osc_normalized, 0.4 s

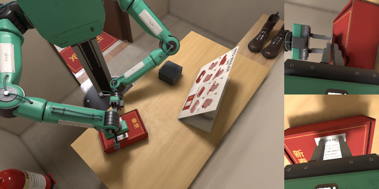R 617 -19 90, 0 0 -100, -4 -100 0, 35. L 526 -12 100, 88 -45 -14, -13 5 -99, 7. Base. Camera 952 31 994, -49 15 -86, 42 91 -8

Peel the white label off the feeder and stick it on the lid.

[-0.007, -0.001, 0.006, 0.000, 0.000, 0.000, 0.35, -0.141, 0.095, 0.022, 0.005, 0.014, 0.002, 0.54, 0.000, 0.000, 0.000]
